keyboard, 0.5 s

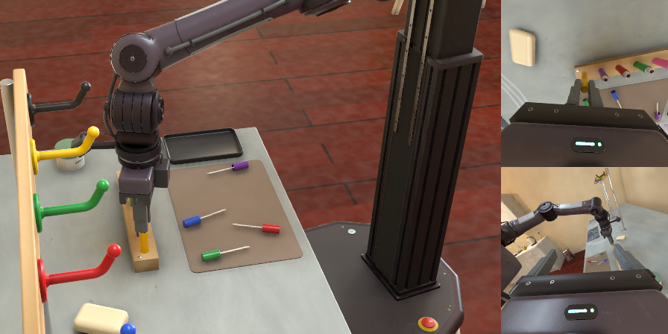R -202 587 1483, 35 7 -93, -87 39 -30, 110. L -149 853 1043, 0 100 0, 5 0 100, 14. Camera 1724, 2 58 81, 100 -3 0

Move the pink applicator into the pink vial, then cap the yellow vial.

L> s1 e46 x6
